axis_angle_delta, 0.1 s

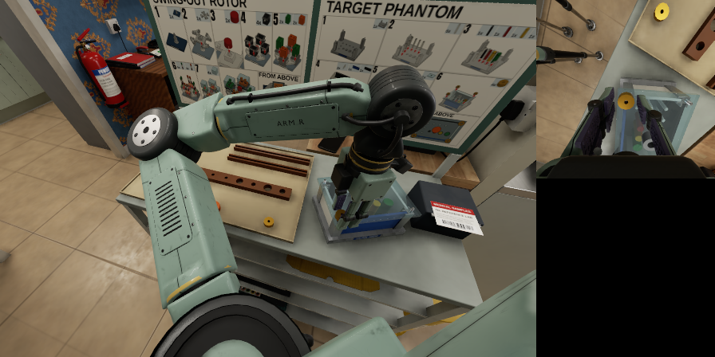R 393 -274 978, 0 0 -100, 98 -20 0, 36. Base. Head -23 47. Camera 229 -31 1347, 63 -27 -73, -39 -92 0

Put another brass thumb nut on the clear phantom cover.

position: 0.3 0.4 1.9; rotation: 0.00 0.00 1.00 6.8
base: 0.0 0.0 0.0
